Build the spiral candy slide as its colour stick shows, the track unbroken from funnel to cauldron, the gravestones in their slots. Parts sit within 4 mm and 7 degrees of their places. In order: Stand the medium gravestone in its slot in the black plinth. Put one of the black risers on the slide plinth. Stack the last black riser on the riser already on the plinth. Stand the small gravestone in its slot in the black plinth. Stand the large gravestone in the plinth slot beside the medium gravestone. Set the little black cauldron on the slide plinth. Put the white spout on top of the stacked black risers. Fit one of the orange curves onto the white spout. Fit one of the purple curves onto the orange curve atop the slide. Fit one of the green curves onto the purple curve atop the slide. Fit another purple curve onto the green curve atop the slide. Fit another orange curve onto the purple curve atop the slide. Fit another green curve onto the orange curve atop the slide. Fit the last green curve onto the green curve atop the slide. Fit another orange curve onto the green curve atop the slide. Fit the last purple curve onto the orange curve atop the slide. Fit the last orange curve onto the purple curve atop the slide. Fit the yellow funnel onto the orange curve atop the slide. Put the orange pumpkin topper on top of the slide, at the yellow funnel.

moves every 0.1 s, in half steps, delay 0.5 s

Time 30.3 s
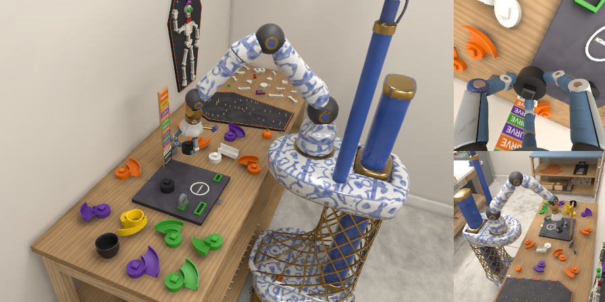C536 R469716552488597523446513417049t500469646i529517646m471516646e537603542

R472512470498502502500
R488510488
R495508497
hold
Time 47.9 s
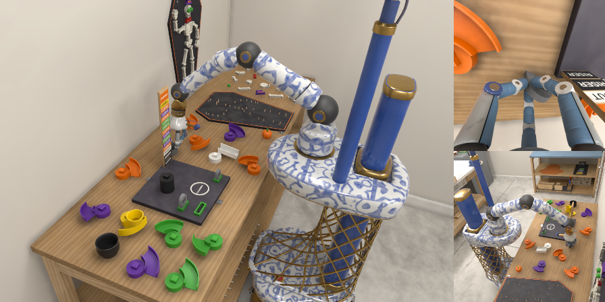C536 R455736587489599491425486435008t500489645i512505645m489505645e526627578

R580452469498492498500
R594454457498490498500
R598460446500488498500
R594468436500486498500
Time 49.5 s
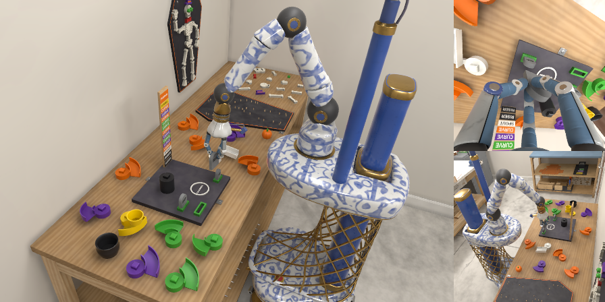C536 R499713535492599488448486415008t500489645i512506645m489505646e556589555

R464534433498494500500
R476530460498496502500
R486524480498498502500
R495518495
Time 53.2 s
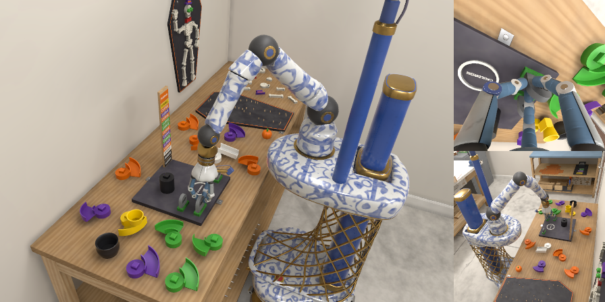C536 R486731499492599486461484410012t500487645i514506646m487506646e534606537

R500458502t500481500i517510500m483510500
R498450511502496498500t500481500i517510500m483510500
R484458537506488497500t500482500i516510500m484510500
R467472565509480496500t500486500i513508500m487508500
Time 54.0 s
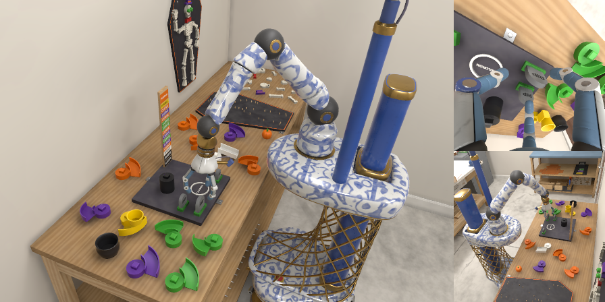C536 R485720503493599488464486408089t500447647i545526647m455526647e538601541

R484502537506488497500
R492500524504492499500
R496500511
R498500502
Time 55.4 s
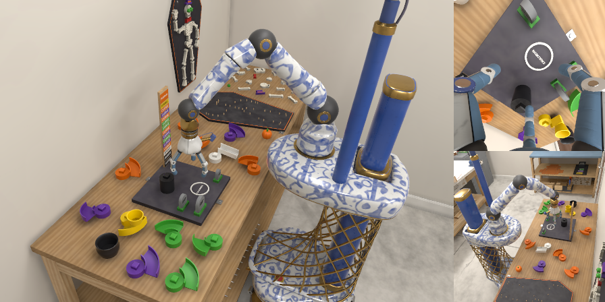C536 R474719526500600499488499401106t500439647i553531647m447531647e533606549

B500537500
B500540500
B500544500
B500547500
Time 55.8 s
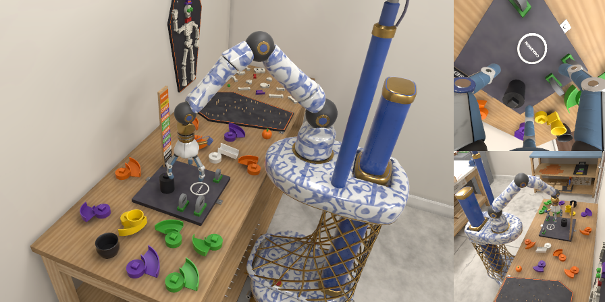C536 R471719519500600499488499401106t500439647i553531647m447531647e531606543

B500548500
B500549500
B501550500
B501551500
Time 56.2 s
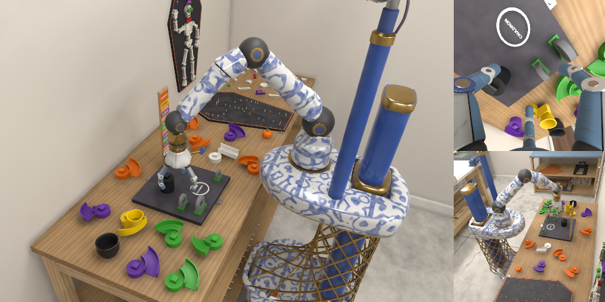C536 R464719502500600499488499401106t500439647i553531647m447531647e522606523

B500551500
B500549500
B500547500
B500545500
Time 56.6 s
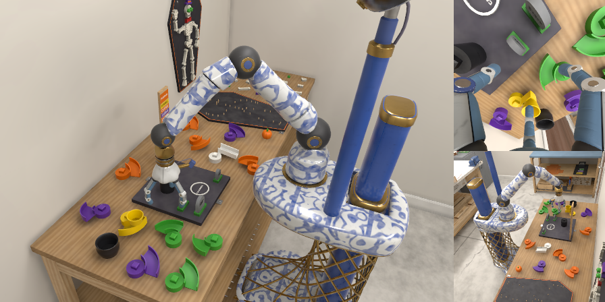C536 R455719482500600499488499401106t500439647i553531647m447531647e514606503

B500543500
B500540500
B500536500
B500531500
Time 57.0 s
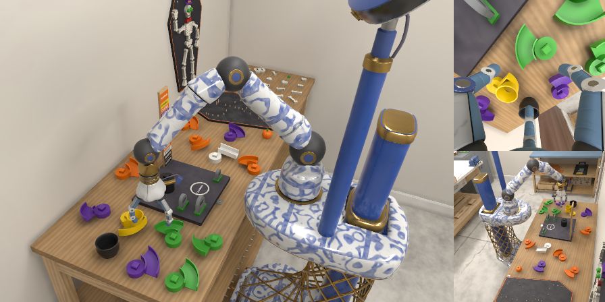C536 R446719462500600499488499401106t500439647i553531647m447531647e505606483

B500527500
B500522501
B500517501
B500511500
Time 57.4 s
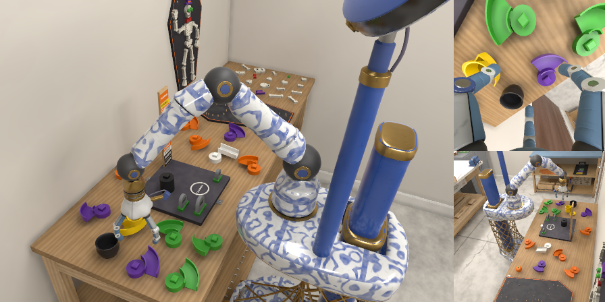C536 R439719445500600500488500401106t500439647i553531647m447531647e498606467

B500506499
hold
hold
hold
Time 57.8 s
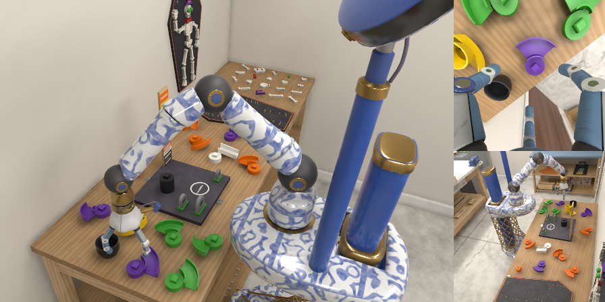C536 R434719434500600500489500401106t500439647i553531647m447531647e494606457

R490502510
R473504521
R451508542
R431516557
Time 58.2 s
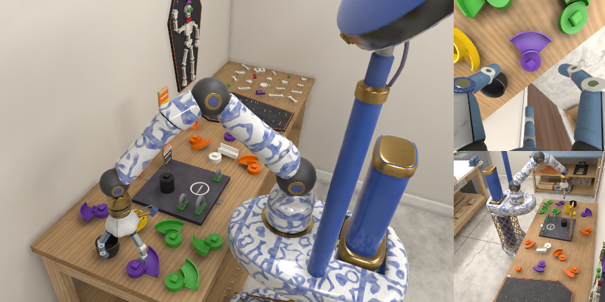C536 R434719432500600499488500401106t500439647i553531647m447531647e493606456

R422522565
R424528563
R447526544
R472522523
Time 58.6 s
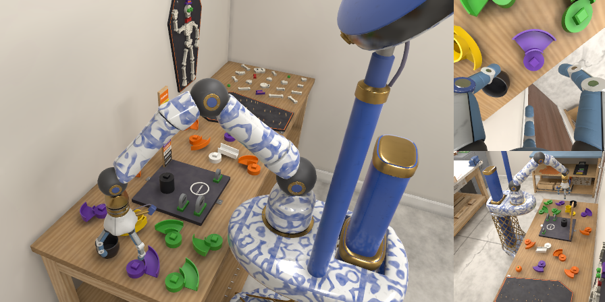C536 R430719436501600499489500401106t500439647i553531647m447531647e490609458

R489516508
R498512502
R500506500
R500502500
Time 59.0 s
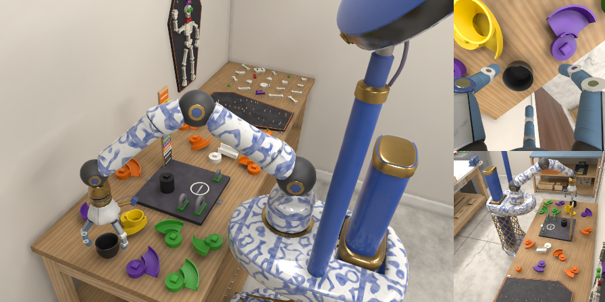C536 R414725449501600499488499401106t500439647i553531647m447531647e482622463

hold
hold
R502506500t500506500i496497500m503498500
R502514500500502502500
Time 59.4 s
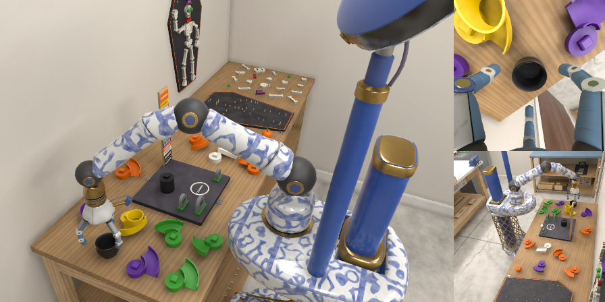C536 R412728451501600500488500401106t500439647i553531647m447531647e481624464

R502526500i495497500m504498500
R502532500i495498500m504498500
R500534500i495498500m504498500
R500532500t500501500i495497500m504498500
R500526500t500502500i496497500m504498500
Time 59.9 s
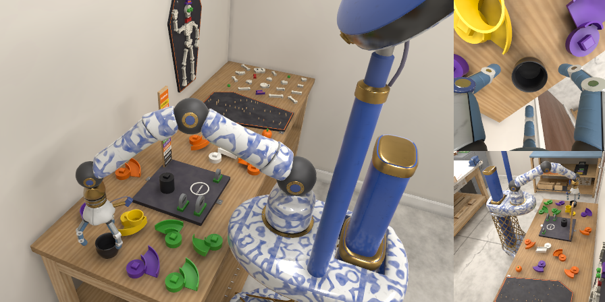C536 R412729451500600500488500401102t500442647i551530646m448530647e480625464

R500518500t500503500i496497500m504498500
R502510500t500503500i496497500m504498500
Rt500504500i496498500m504497500
Rt500505500i496498500m504497500
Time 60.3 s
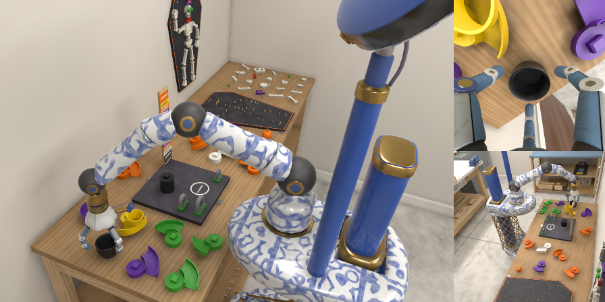C536 R412735451500600500487500401094t500445647i546527646m452528647e479628464

Rt500505500i496498500m504497500
Rt500505500i496498500m504498500
Rt500505500i496498500m504498500
Rt500505500i496498500m505498500
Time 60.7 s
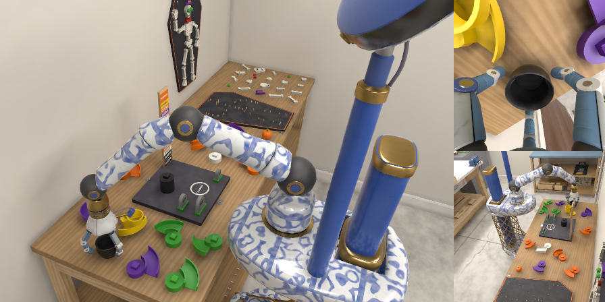C536 R412740451500600500487500401083t500448647i541523646m457525647e478630463

Rt500505500i499500500m501500500
R500498500i494496499m506496499
R500486500t500509498i487492497m513492497
R500472500t500513497i481489494m519488494
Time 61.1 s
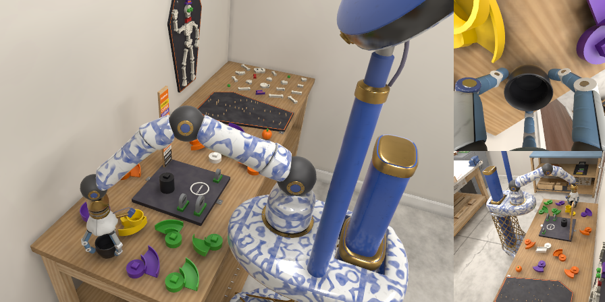C536 R412740451500600500487500401074t500453647i537522647m461522647e478630463

R505448503i482490495
R510428510m518490495
R520416523500502500500i483491495
R535414534502504500500
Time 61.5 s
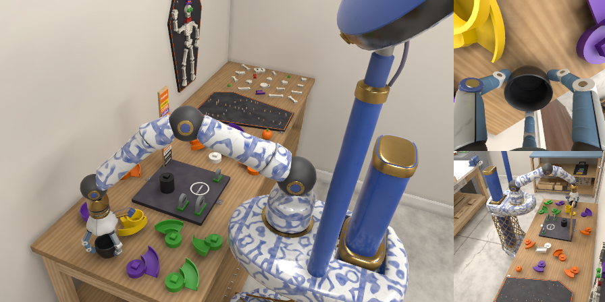C536 R412738451499600500487500401068t500457647i535520647m463521647e478629463

R549424548500506498500
R560436562500508498500
R570452573500508498500
R577466577500508498500
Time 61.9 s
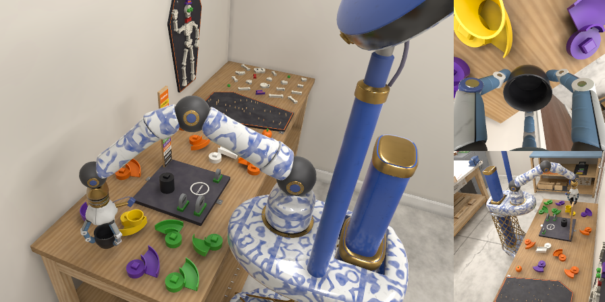C536 R414724454499600500487500401067t500457646i535520646m464521646e484619465

R580478583500510498500
R582488585500510498500
R582498585500510498500
R582506585500510498500
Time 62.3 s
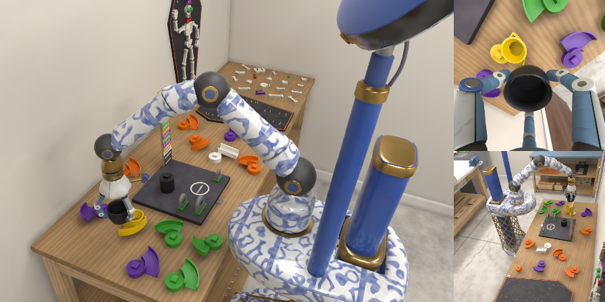C536 R425711464499600500482500402067t500457646i535520646m464521646e493608469

R582514585502510498500
R582520585502510498500
R580526583500510498500
R580532581500510498500
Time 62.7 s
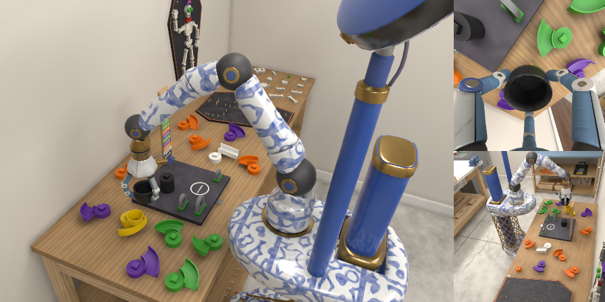C536 R443707482499600500476500403067t500457646i535520646m464521646e508597476

R575540578500508500500
R570546573502508500500
R560552562502508500500
R547552548
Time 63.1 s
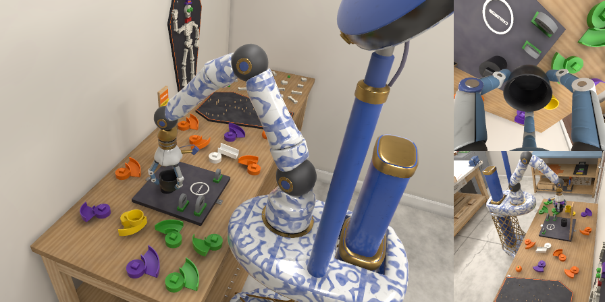C536 R463711503500600500467500406067t500457646i535520646m464521646e520593483

R530544531500502500500
R515534514
R505524505502502498500
R500516502
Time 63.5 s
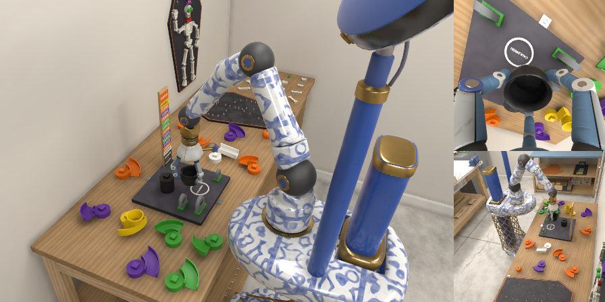C536 R479722519500600500461500408067t500457646i535520646m464521646e524596492

R500508500
hold
hold
hold
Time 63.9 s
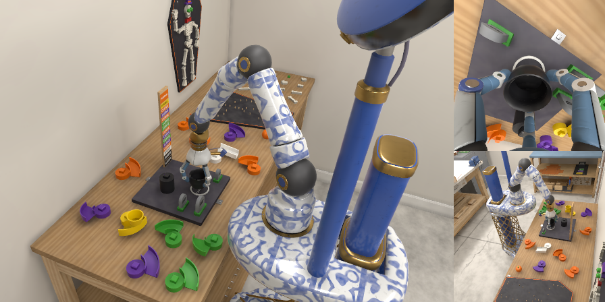C536 R483730524500600500460500408067t500457646i535520646m464521646e522600498

R502502498500500502500
R506504497
R506508497
R504512499498500500500
R502512500
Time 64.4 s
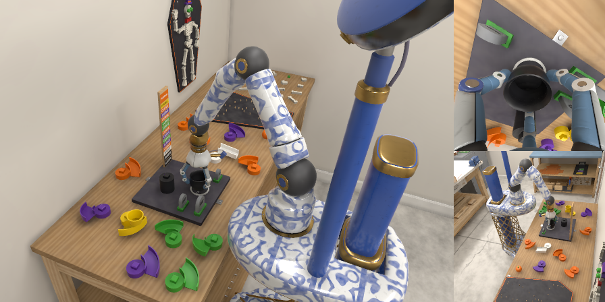C536 R483731524500600500460501408067t500457646i535520646m464521646e521601498

R500510500t500513497i483492495
R500508498
R500506500
hold
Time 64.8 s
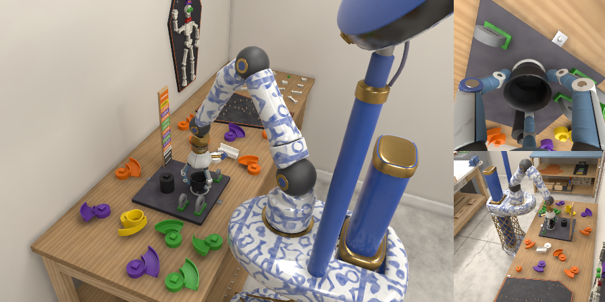C536 R484732523499600501460500408067t500457646i535520646m464521646e521601498

R500502500
hold
hold
Rt500509498i487494497m513493497
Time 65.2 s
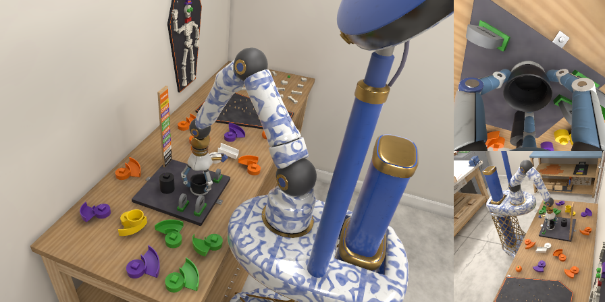C536 R484735523500600500460499408067t500457646i535520646m464521646e520603500

Rt500503499i495498499m505497499
Rt500499500i501500500m499500500
Rt500499500i501501500m499501500
Rt500498500i502501500m499501500
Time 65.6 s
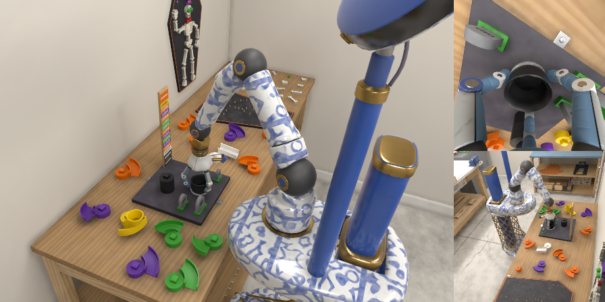C536 R484735523500600500460500408069t500457646i535521646m463521646e520603500

Rt500498500i502501500m499501500
Rt500495500i506504500m496503500
R500496500t500493500i509505500m493504500
R500486500
R500474500
R501460504500504500500
R504448511500510500500
R508450531500522500500
R514458554500536500500
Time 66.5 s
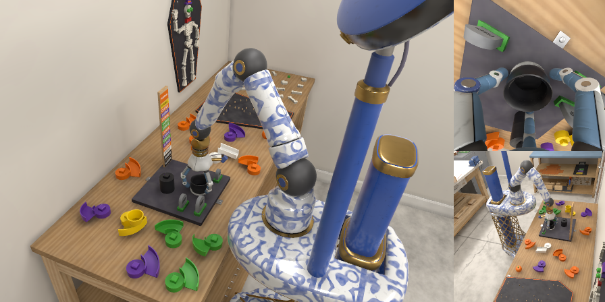C536 R484735523499600500460499408084t500449646i543525646m457525647e521602499

R517472570500546500500
R518484578500554500500
R519494582500558498500
R521502584500558498500
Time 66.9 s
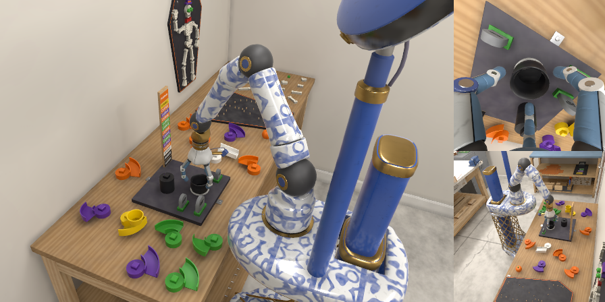C536 R485727524499600500457500410089t500448646i545526646m455526647e525598496

R522508586500558500500
R520512586502558500500
R519516584502556500500
R519520580502554500500
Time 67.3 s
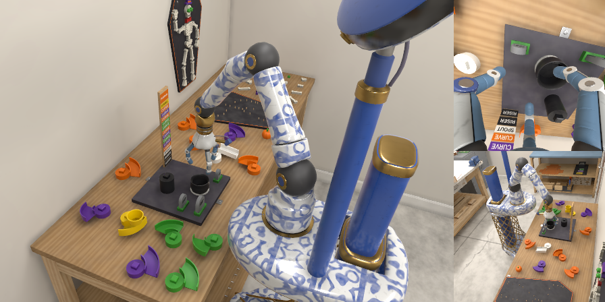C536 R489720541499600500425499434089t500448646i546526646m455526646e528599500

R520524576502552500500
R518526566502546500500
R512522545502530500500
R504516524502516500500
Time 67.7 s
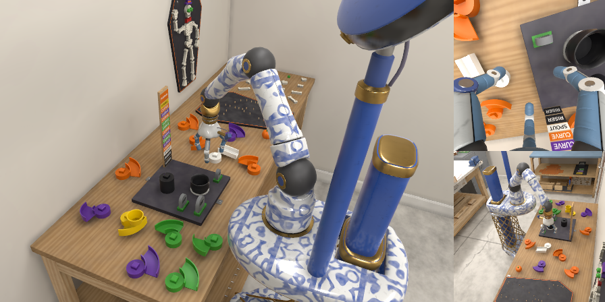C536 R494722560500600499404500473089t500448646i546526646m455526646e526607508

R502514510
R500512502500502502500
hold
hold
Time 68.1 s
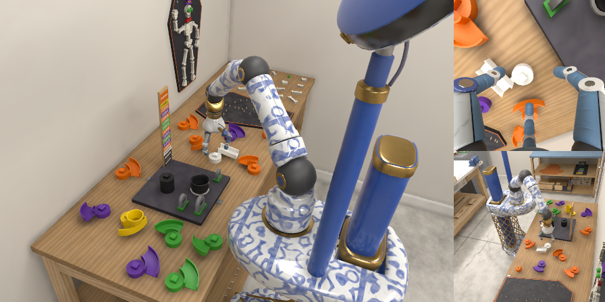C536 R498727575500600499400500509089t500448646i546526646m455526646e525617516

R500500498
hold
hold
hold
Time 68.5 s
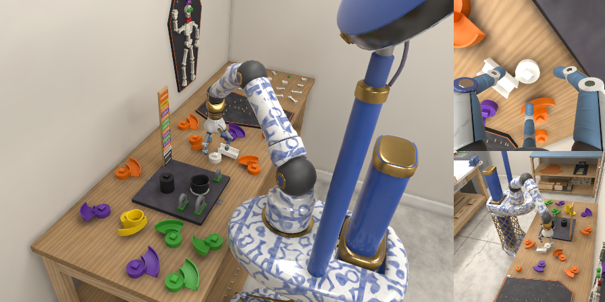C536 R499730577500600500401500515089t500448646i546526646m455526646e524619517

R502506500t500505500i495497500m504497500
R504516501
R504528501502500498500t500505500m504498500
R504536501t500505500i496497500m505498500
R502540500t500505500i496497500m505498500
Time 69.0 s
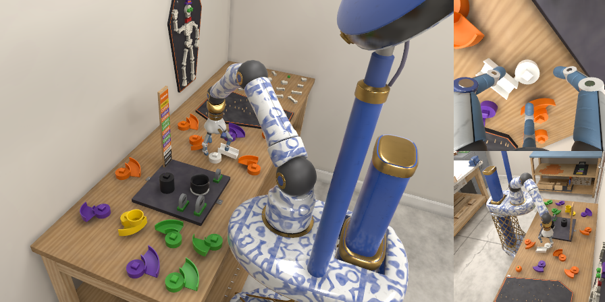C536 R499730577499600500401500514089t500448646i546526646m455526646e524619517

R500536500t500505500i496498500m504498500
R500528500t500504500i496498500m504497500
R500520500t500504500i496498500m504497500
Rt500504500i496498500m504497500
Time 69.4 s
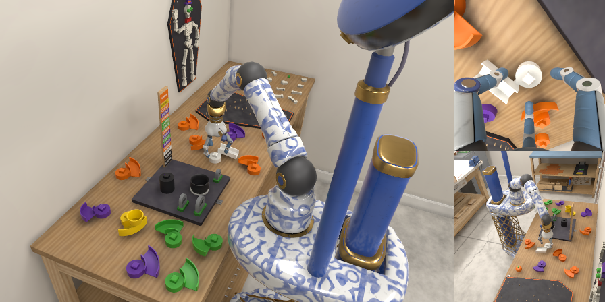C536 R499735577500600500401500514079t500453646i541524646m458524647e524621518

R500502500t500504500i496498500m504498500
Rt500504500i496498500m504498500
Rt500504500i496498500m504498500
Rt500504500i496498500m504498500
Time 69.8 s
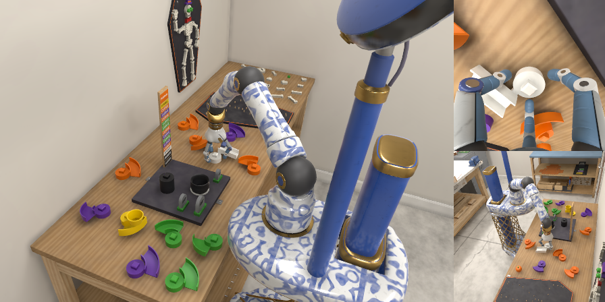C536 R500743577501600500401501514066t500459646i536521646m464521647e523626520

Rt500504500i496498500m504498500
Rt500501500i496498500m501499500
Rt500509498i488493496m513493496
R500498500t500520493i475485489m526485488
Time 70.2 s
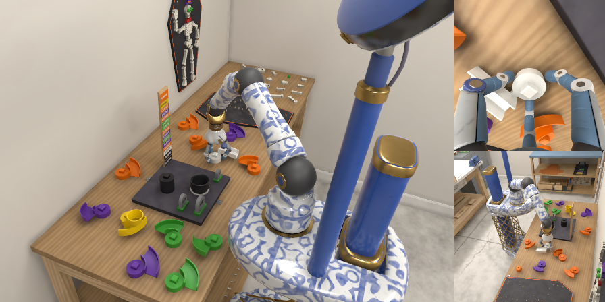C536 R500743577501600500401500514058t500464646i532519646m468518647e523626520

R500488500t500528488i467480481m535480480
R498478498i467481481
R492472487m533481481
R479468473
R459458453500502500500
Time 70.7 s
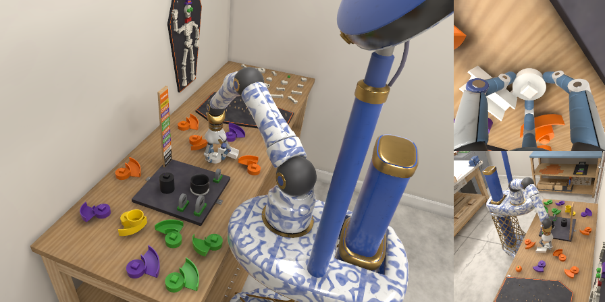C536 R500743577500600500401500514050t500467646i529516646m471516646e523626520

R443450433
R437450422498504500500
R434452418498504500500
R432456419498504500500
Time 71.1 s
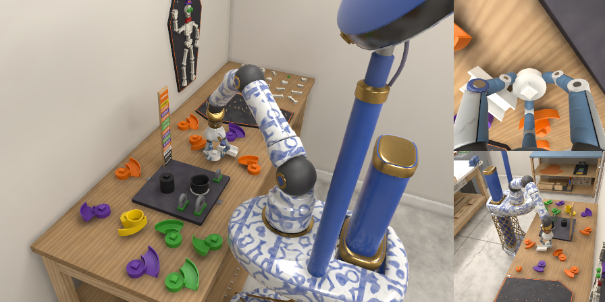C536 R497737575500600501401500514049t500468646i528516646m472516646e522621517

R430458417498504500500
R430460419498504498500
R430464417500504498500
R432470417500504500500
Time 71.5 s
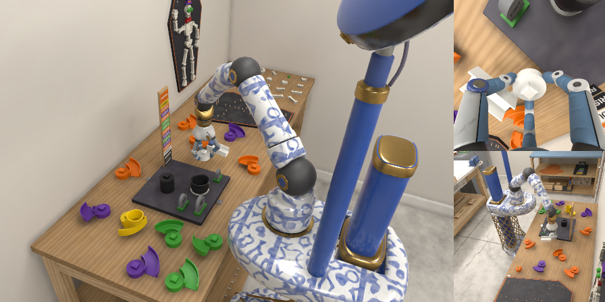C536 R483726559500600501401500517048t500468646i528516646m472516646e517611506

R432474419498504500500
R443486431498504500500
R456498447
R472506467
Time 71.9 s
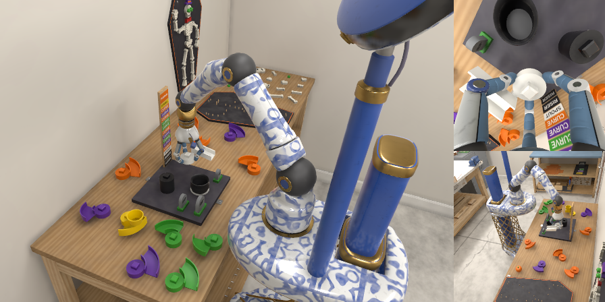C536 R468718540500600500402500520048t500468646i528516646m472516646e511604493

R487512484
R497512496
R500510500
R500506500
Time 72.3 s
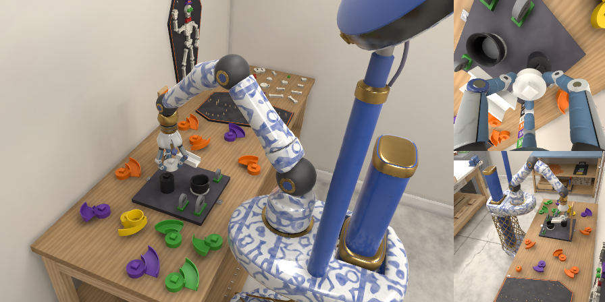C536 R455715525500600500403500523048t500468646i528516646m472516646e506603485

hold
hold
R500504502500502500500
R498508502
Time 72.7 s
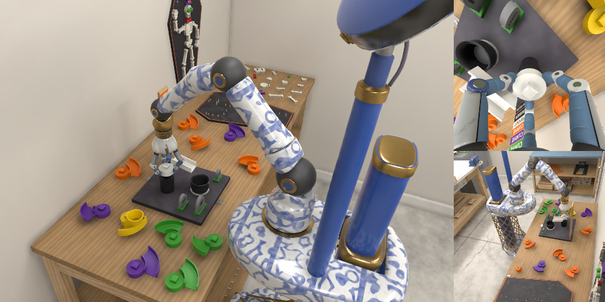C536 R453717523500600500403500523048t500468646i528516646m472516646e505604485

R498510502500500498500
R500510500
R500510500
R500512500i467482481
R500514500
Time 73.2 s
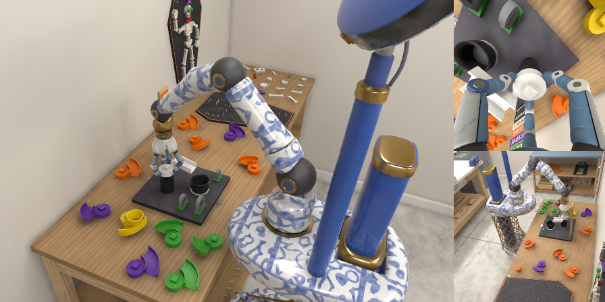C536 R453718523500600500403500523048t500468646i528516646m472516646e504605485

R500514500
R500510500
R500508500
R500508500
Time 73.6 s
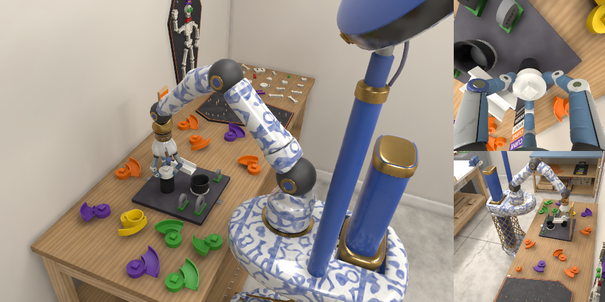C536 R453721523501600499403501523048t500468646i528516646m472516646e503606486

R500506500
hold
hold
R500502500t500514495i482490493m518490493
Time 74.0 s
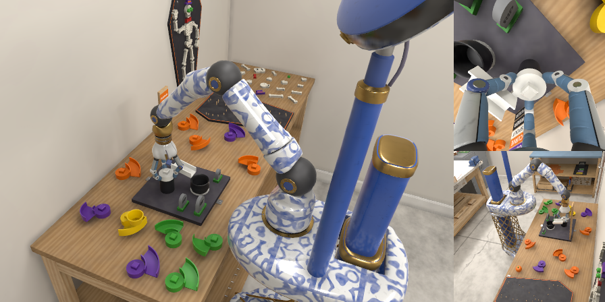C536 R453723523501600499403501523048t500468646i528516646m472516646e502608487

R500500500t500501500i499500500m501500500
Rt500499500i501500500m499500500
Rt500499500i501501500m499500500
Rt500498500i501501500m499501500
Rt500498500i502501500m499501500
Rt500491500i507504500m493505500
R500498500t500486500i512507500m488507500
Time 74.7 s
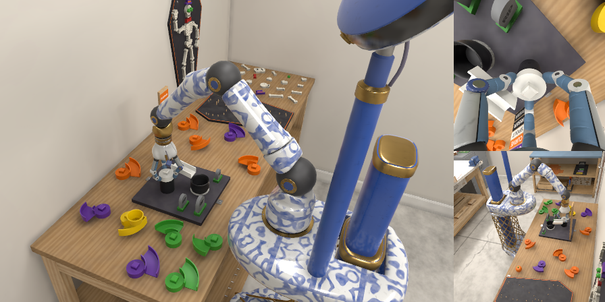C536 R453724523501600499403501523053t500466646i530517646m470517646e502608487

R500486500t500483500i515508500m485509500
R502472502
R504454501500502500500
R511442504
R531440513502504500500
R553448521502506500500
